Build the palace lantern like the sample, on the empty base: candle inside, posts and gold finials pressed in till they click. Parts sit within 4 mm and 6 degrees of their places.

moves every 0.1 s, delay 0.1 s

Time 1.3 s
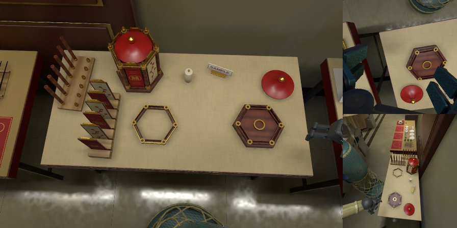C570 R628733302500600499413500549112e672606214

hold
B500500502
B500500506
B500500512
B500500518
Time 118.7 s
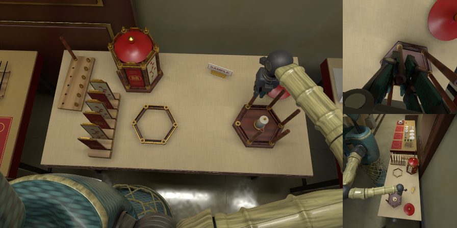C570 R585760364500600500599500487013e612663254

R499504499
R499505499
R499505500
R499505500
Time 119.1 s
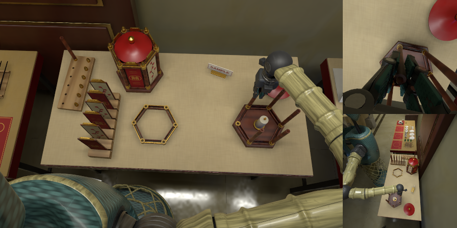C570 R585762364500600500599500487013e612664254

R499505500
R499505500
R499504500
R499504500
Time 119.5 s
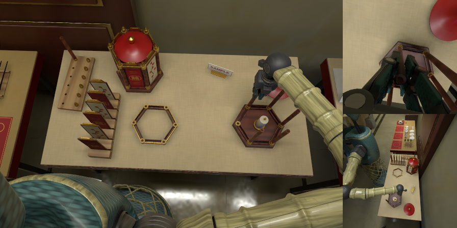C570 R585765364500600500599500487013e612664255

R499506500
R499508500
R499510499
R499512499
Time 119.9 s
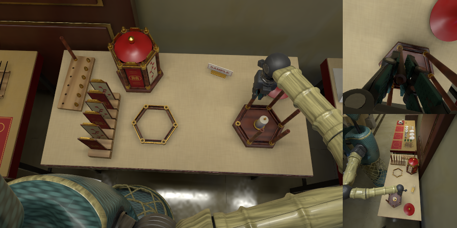C570 R585765364500600500599500487013e611664256

hold
R500500500
hold
hold
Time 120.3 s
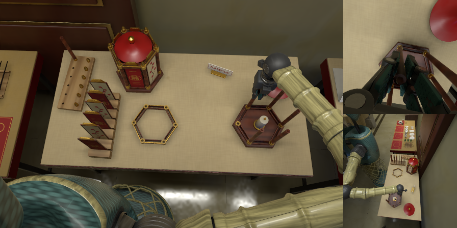C570 R585765364499600500599501487013e611664255

hold
hold
hold
R499501499500500500523
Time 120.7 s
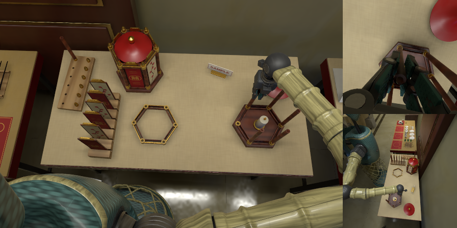C570 R585765364500600500599500487013e611664255

hold
hold
R499499500
hold
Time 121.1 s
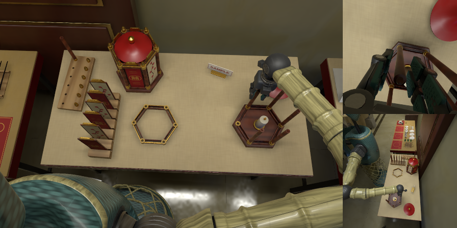C570 R585765364500600500599500487036e611664255

hold
R499494500
R499484500
R499474500
R498468500
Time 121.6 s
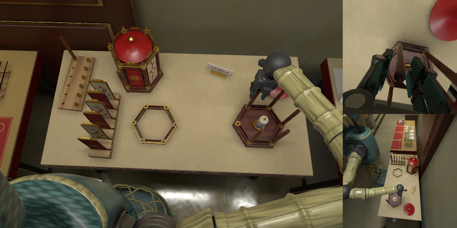C570 R585759364500600500599500487036e612662254

R492464501
R479461503
R464463506
R451472508
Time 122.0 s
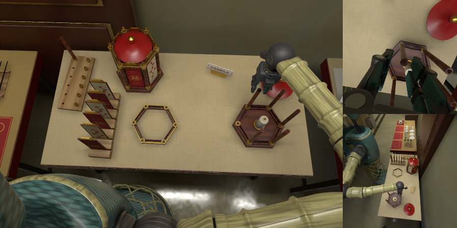C570 R579745365500600500599500487036e611657254

R442481509e492487525
R439489510
R439495510
R438498510
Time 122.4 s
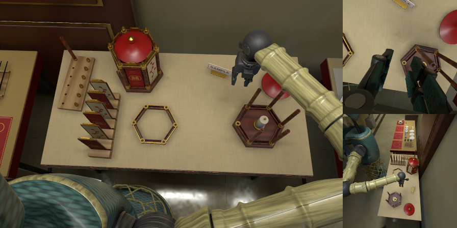C570 R555738369500600500599500487036e606651267

R438499510
R437500510e481490540
R438500510e479493541
R439500510
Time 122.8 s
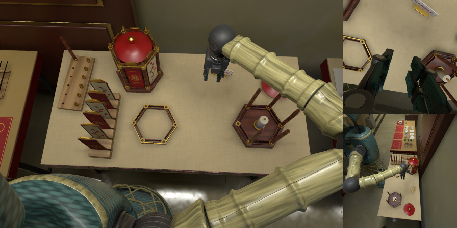C570 R528738373501600500599499487036e598646284

R438500510
R438500510
R438499511
R439499512
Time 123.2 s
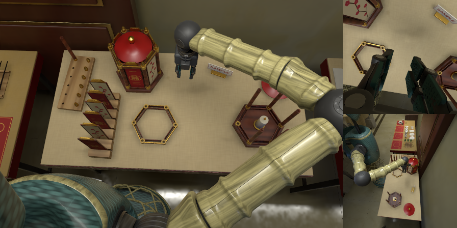C570 R502738377501600500599499487036e584641303

R439500512e465498540
R439501512e463499539
R439500513e459497538
R440500514
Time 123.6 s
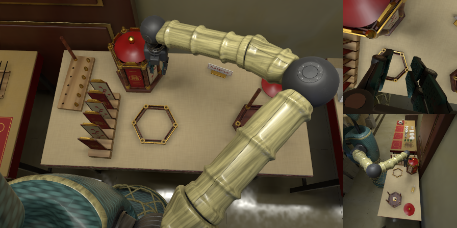C570 R472738383501600500599499487036e566639321

R439500515
R440500516
R441499517
R441500518e452506528
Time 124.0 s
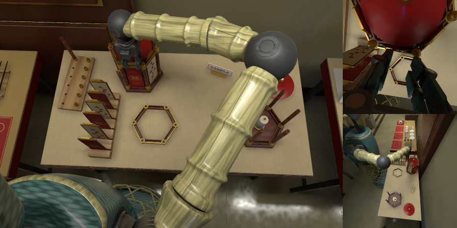C570 R449738389501600499599499487036e544638336

R441500519
R442500521
R443500523
R444500524
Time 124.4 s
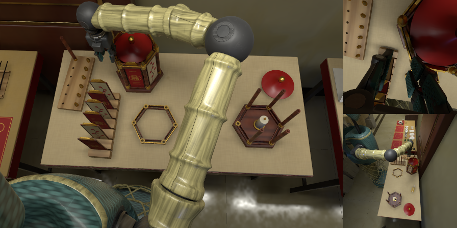C570 R424738398501600499599499487036e521642346

R444499527
R447499530
R449501533
R451501537
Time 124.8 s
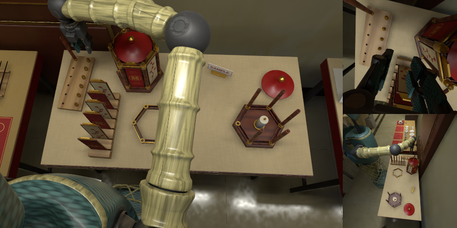C570 R400738409501600499599499487036e496648353

R452504538
R453508539
R457516537
R462526533
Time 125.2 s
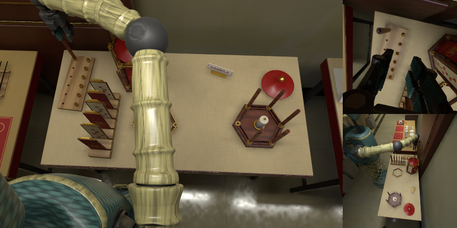C570 R379740425500600498599500487036e468660354

R472534524
R486537514
R498536506
R503534503
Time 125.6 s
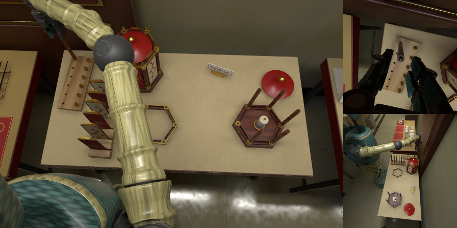C570 R368757434500600499599500487036e453674353

R502531501
R500526500
R500518500
R502508500501500500500
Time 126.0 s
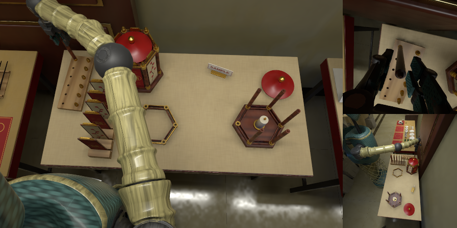C570 R368768434500600499599500487036e451681352

R502502500
hold
hold
hold
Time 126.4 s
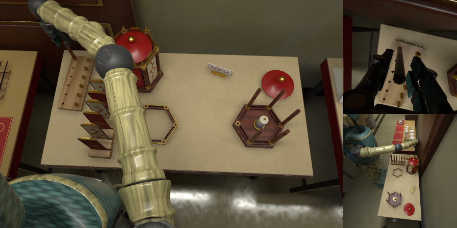C570 R369769434500600500599500487036e452681352

hold
R501500500
hold
hold
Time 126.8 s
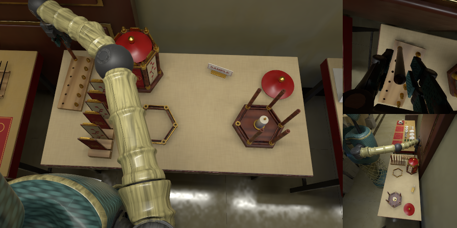C570 R369769434500600500599500487036e452681352

hold
R500500500500500500464
hold
hold
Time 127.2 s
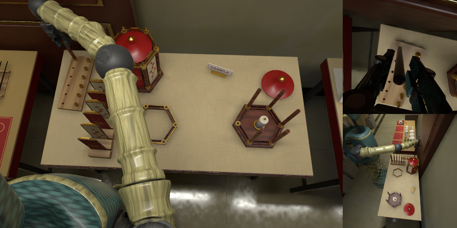C570 R369769434500600500599500487015e452681352

hold
R500494499
R501482499
R503468497
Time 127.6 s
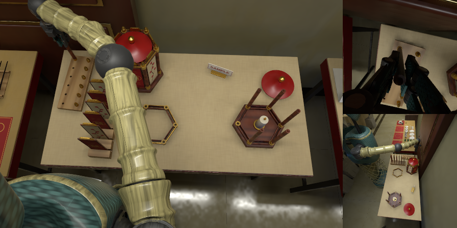C570 R369766434500600500599500487015e453679353

R507455493
R515450485
R525452475
R535462466
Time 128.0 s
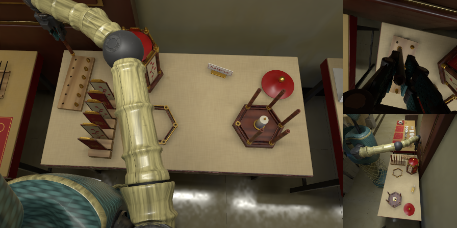C570 R375746428500600501599500487015e467662355

R541474460
R545485456
R546493455
R548498457
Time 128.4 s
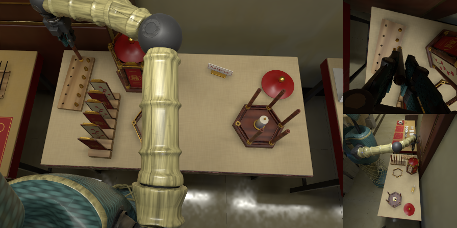C570 R396738408500600502599500487015e495648353

R551500460
R554500463
R556500466
R557500469
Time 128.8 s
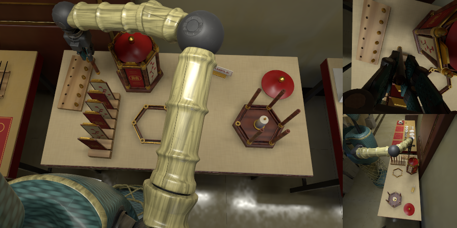C570 R416738394500600501599500487015e520640346

R558501471
R559501472
R560500474
R560500475e556499469
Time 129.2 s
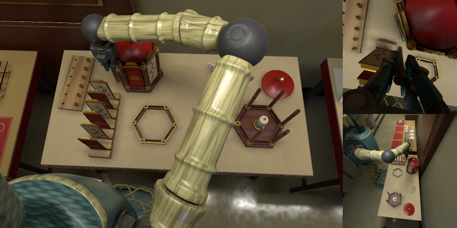C570 R444738381500600501599501487015e543636335

R560500477
R562501478
R562500479
R561501479
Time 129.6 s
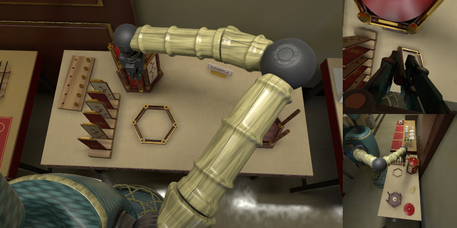C570 R471738371500600501599501487015e566636320

R561500480e548506455
R562501481e546509453
R562500482e543509450
R563500482e539509448
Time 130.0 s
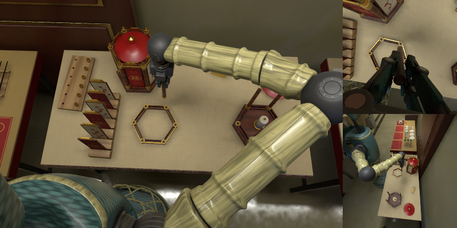C570 R494738364499600501599501487015e586639299

R563500482e537512446
R562500482e533513446
R562501483e530515445
R563501483e528518443
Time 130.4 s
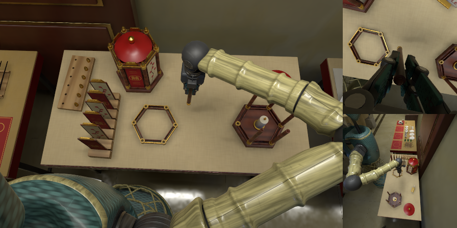C570 R524738356499600501599501487015e602645275

R563500483e524520444
R563502483e520522446
R563505483e517523447
R562512483e513524452
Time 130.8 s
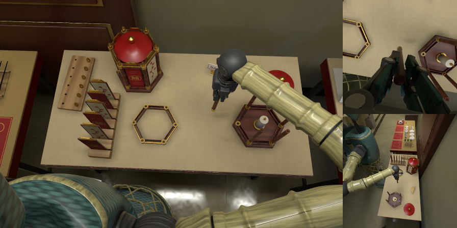C570 R547739349499600501599501487015e611655251

R559520484e510524457
R551529487e507523467
R539538490e504520480
R524539494
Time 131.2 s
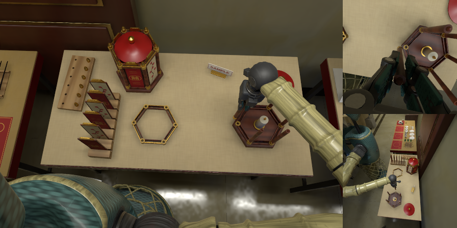C570 R570753344499600500599501487014e614664236

R512533497
R503521499500500499500
R500509499
hold
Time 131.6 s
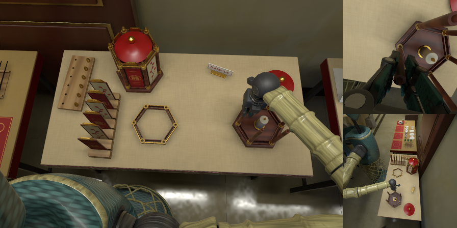C570 R572761343500600500599500487014e615666237

hold
hold
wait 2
R498499500
hold
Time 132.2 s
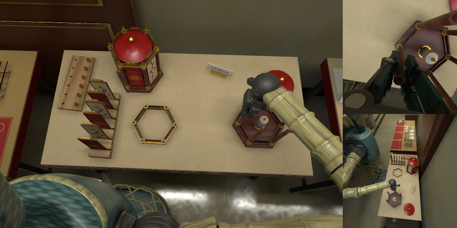C570 R572761343500600500599500487015e615666237

R499499501
hold
hold
hold
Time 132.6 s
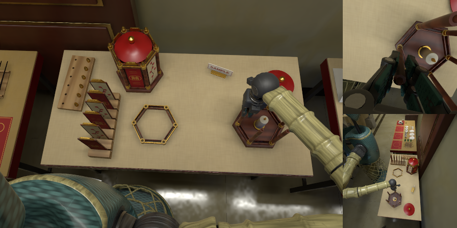C570 R571761343500600500599500487014e615666237

R499501499
R499503499
R499505499
R499505500
R499506500
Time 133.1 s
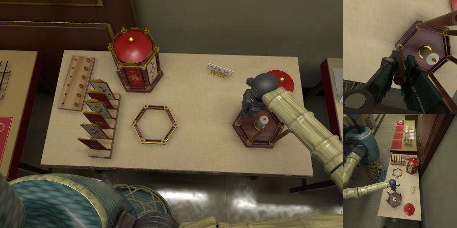C570 R571762343500600500599500487014e614666238

R500509500
R500511500
R500513499
R501501500
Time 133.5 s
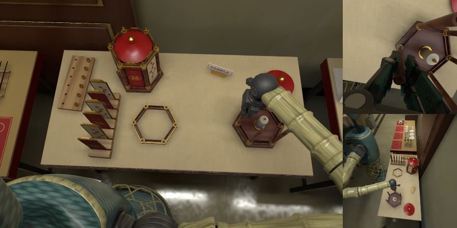C570 R571762343500600500599500487013e614666238

hold
hold
hold
R498497499
